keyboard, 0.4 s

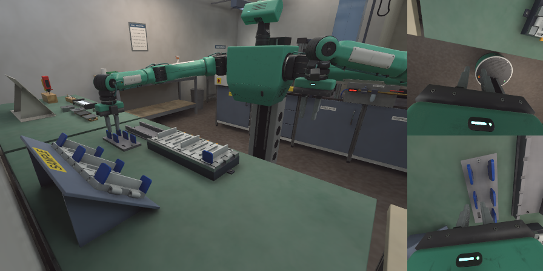R -421 329 895, 0 100 -1, 66 0 75, 26. L 355 200 670, 0 100 0, -76 -1 65, 26. Base. Camera 409, 0 38 93, 100 0 0

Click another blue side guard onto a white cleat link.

R> d1 f11 w1 i1
